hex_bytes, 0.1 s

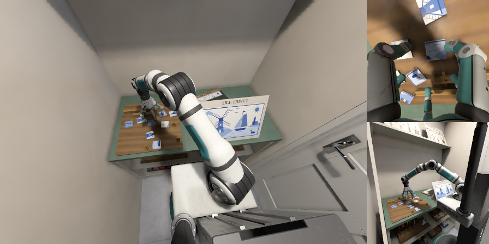R -218 705 537, 13 98 -16, -48 21 86, 115, tips 0 -65 147, 62 -20 146, 38 53 147, -38 53 146, -62 -20 147. Base. Head -8 56. Camera 778, 0 83 56, 100 0 0

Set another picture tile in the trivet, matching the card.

9758007F880883289D463800800800800800800800800800800800800800800800800800800800800
